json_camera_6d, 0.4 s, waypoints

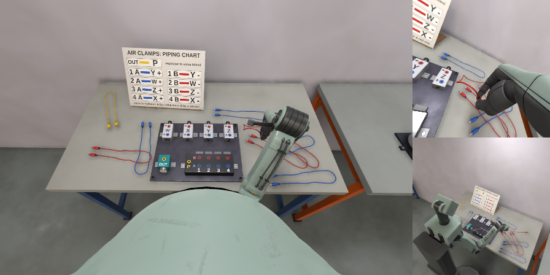R 233 -14 759, -6 56 82, 29 -78 55, 0, tips 16 44 148, 23 70 151, 8 54 75, -13 52 67. Base. Head 0 56. Camera 782, 0 -56 -83
{"arm": {"position": [0.233, -0.014, 0.759], "rotation": [-0.954, -0.276, 0.118, 0.294, -0.779, 0.555], "gripper": 0.000, "thumb": [0.016, 0.044, 0.148], "index": [0.023, 0.070, 0.151], "middle": [0.008, 0.054, 0.075], "ring": [-0.013, 0.052, 0.067]}, "base": [0.000, 0.000, 0.000], "head": [0.001, 0.977]}

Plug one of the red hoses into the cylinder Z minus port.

{"arm": {"position": [0.237, -0.015, 0.762], "rotation": [-0.955, -0.262, 0.139, 0.294, -0.778, 0.555], "gripper": 0.000, "thumb": [0.022, 0.055, 0.145], "index": [0.023, 0.058, 0.147], "middle": [0.008, 0.053, 0.076], "ring": [-0.013, 0.052, 0.067]}, "base": [0.000, 0.000, 0.000], "head": [0.001, 0.977]}
